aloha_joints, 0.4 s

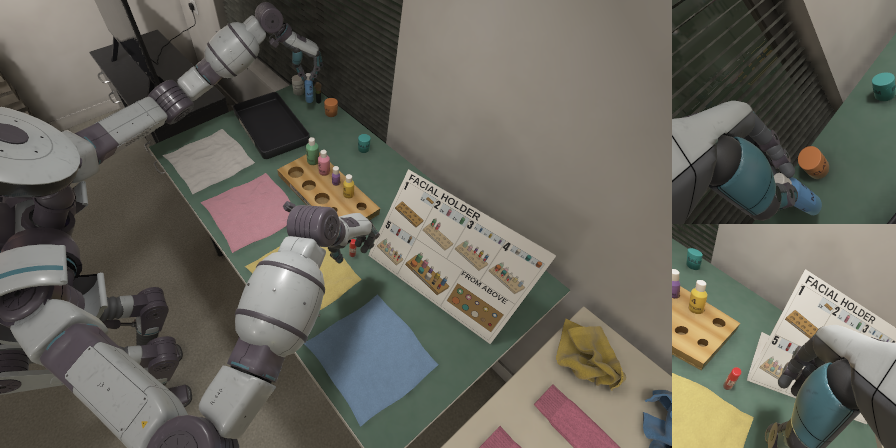R joints 135 65 -86 109 -103 69 -144, 772 -298 186, 0 0 -100, 98 20 0, 48, tips 21 24 153, 30 92 154, 6 92 155. L joints 109 39 -31 55 57 -82 -14, 982 499 171, 1 -1 -100, -97 23 -1, 9, tips 22 -42 153, 30 -70 154, 5 -74 154. Torso joints 281. Base. Camera 506 -806 1054, 25 55 -80, 91 -42 -1
[1.910, 0.686, -0.534, 0.954, 0.991, -1.427, -0.248, 0.08, 0.022, -0.042, 0.153, 0.030, -0.070, 0.154, 0.005, -0.074, 0.154, 2.352, 1.126, -1.498, 1.906, -1.804, 1.207, -2.515, 0.41, 0.021, 0.024, 0.153, 0.030, 0.092, 0.154, 0.006, 0.092, 0.155, 0.281, 0.000, 0.000, 0.000]

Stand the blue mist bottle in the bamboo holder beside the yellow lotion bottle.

[1.913, 0.610, -0.536, 1.016, 1.043, -1.491, -0.323, 0.00, 0.022, -0.055, 0.149, 0.029, -0.063, 0.152, 0.006, -0.068, 0.152, 2.352, 1.128, -1.497, 1.908, -1.804, 1.207, -2.514, 0.40, 0.021, 0.024, 0.153, 0.030, 0.092, 0.154, 0.006, 0.092, 0.155, 0.281, 0.000, 0.000, 0.000]
